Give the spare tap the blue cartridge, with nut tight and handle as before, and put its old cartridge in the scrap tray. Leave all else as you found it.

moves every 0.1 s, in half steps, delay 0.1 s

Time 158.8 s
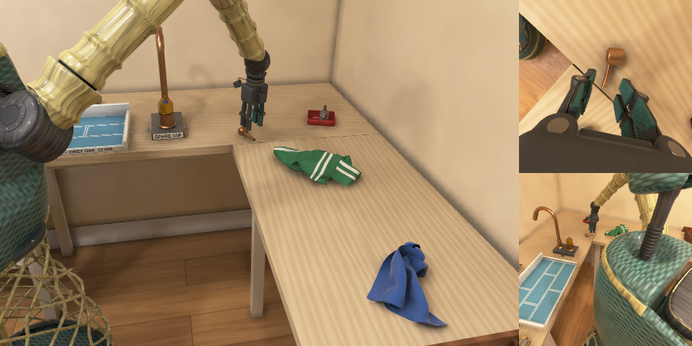C531 R497666617493599507574500567042e464528532

hold
hold
R500520500
R500540502500502498500
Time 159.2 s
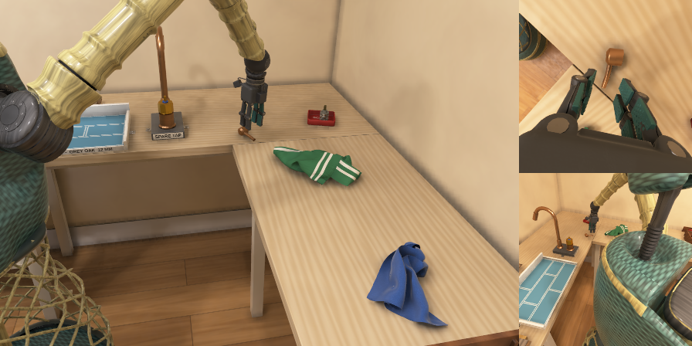C531 R497667617493599507574500567042e464529532

R500550502
R500546502
R498538500
R498528500e513520507
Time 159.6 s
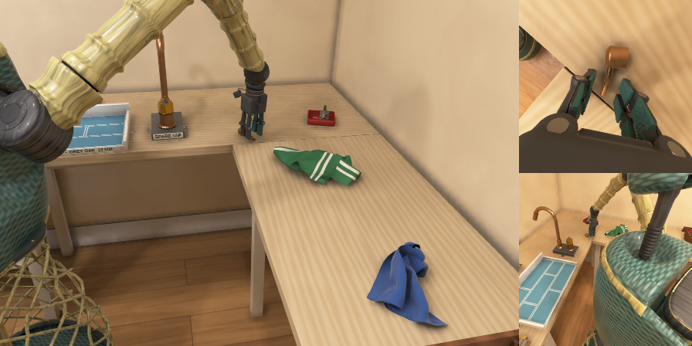C531 R497677617494600507575500566042e465534537

R498516500500500500500e512512501
Re504504500
R500498500
R500498500500500500460
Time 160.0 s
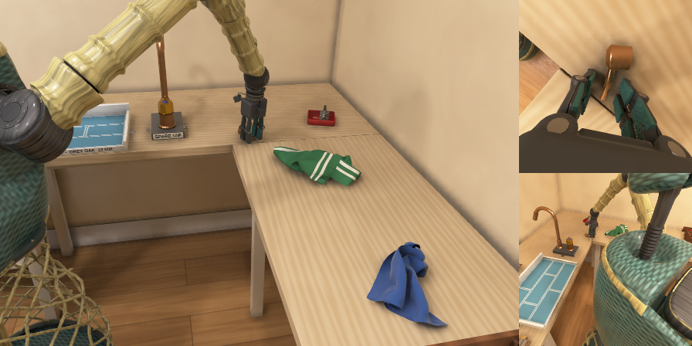C531 R497680617494600507575500566042e466536537

R500498500500500500460
R500498500500500500461
hold
R498498500
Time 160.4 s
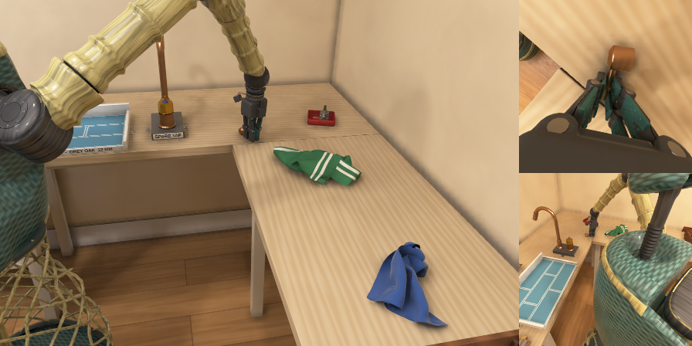C531 R497680617494600507575500566011e466536537

hold
hold
hold
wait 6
R498478502500502502500
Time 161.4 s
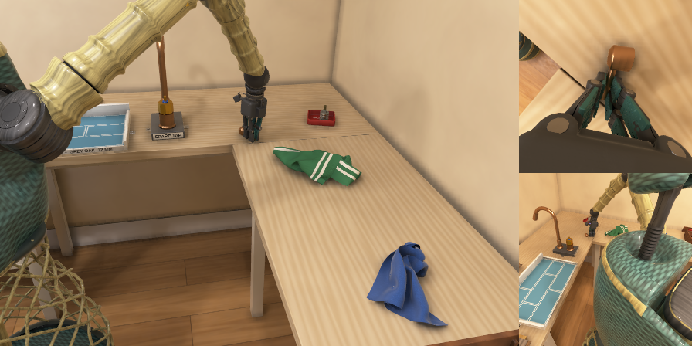C531 R497680617494600507575500566011e466536537

R494462503502504504500
R485462507503510510500
R477472512502516518500
R468480519500524528500
